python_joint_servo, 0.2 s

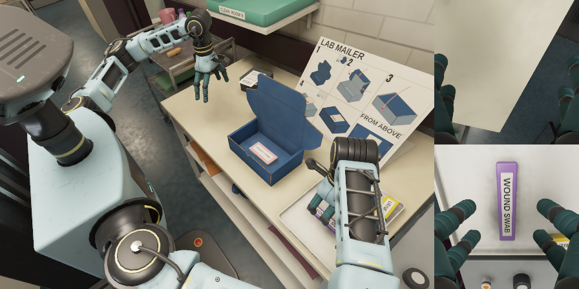R joints 77 62 -77 102 84 -92 39, 477 -295 81, 0 1 -100, 100 1 0, 59, tips 19 -38 131, 19 38 131, -19 38 131, -19 -37 131. L joints 98 51 -81 98 -82 104 -111, 479 227 213, -1 0 -100, -94 -35 1, 112, tips 19 66 131, 19 -66 131, -19 -66 131, -19 66 131. Torso joints 637. Base. Camera 162 -411 673, 27 63 -73, 81 -56 -17
right.servo_j([1.336, 1.079, -1.351, 1.772, 1.472, -1.602, 0.673])
right.gripper.move(0.059)
right.move_thumb(0.019, -0.038, 0.131)
right.move_index(0.019, 0.038, 0.131)
right.move_middle(-0.019, 0.038, 0.131)
right.move_ring(-0.019, -0.037, 0.131)
left.servo_j([1.709, 0.885, -1.415, 1.712, -1.438, 1.819, -1.938])
left.gripper.move(0.112)
left.move_thumb(0.019, 0.066, 0.131)
left.move_index(0.019, -0.066, 0.131)
left.move_middle(-0.019, -0.066, 0.131)
left.move_ring(-0.019, 0.066, 0.131)
torso.move(0.637)
base.move(0.000, 0.000, 0.000)

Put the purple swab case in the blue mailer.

right.servo_j([1.322, 1.100, -1.354, 1.759, 1.462, -1.587, 0.642])
right.move_index(0.019, 0.037, 0.131)
